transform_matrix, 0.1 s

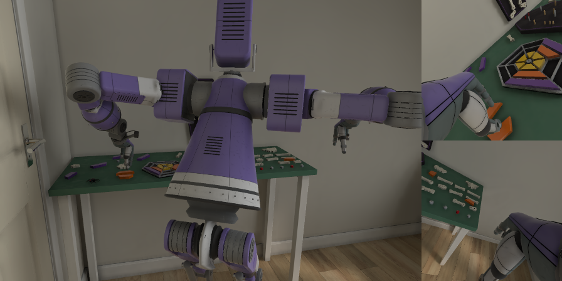R 360 -406 161, 0 0 -100, 98 17 0, 72, tips 15 -12 123, 15 106 124, 6 44 74, -10 40 66. L 154 467 54, -3 -1 -100, -95 -30 3, 15, tips 15 -25 124, 15 -68 125, 6 -43 74, -10 -40 66. Base. Camera -866 -209 469, 93 27 -25, 28 -96 1
right matrix: -0.175 0.985 0.002 0.360 0.985 0.175 0.000 -0.406 0.000 0.002 -1.000 0.161; gripper: 0.072; thumb: 0.015 -0.012 0.123; index: 0.015 0.106 0.124; middle: 0.006 0.044 0.074; ring: -0.010 0.040 0.066
left matrix: 0.302 -0.953 -0.033 0.154 -0.953 -0.302 -0.007 0.467 -0.003 0.033 -0.999 0.054; gripper: 0.015; thumb: 0.015 -0.025 0.124; index: 0.015 -0.068 0.125; middle: 0.006 -0.043 0.074; ring: -0.010 -0.040 0.066
base: 0.000 0.000 0.000

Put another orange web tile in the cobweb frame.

right matrix: -0.175 0.985 0.002 0.360 0.985 0.175 0.000 -0.406 -0.001 0.002 -1.000 0.161; middle: 0.006 0.043 0.075
left matrix: 0.408 -0.913 -0.007 0.129 -0.913 -0.408 0.001 0.484 -0.004 0.006 -1.000 0.049; thumb: 0.015 -0.026 0.124; middle: 0.006 -0.043 0.073; ring: -0.010 -0.040 0.065
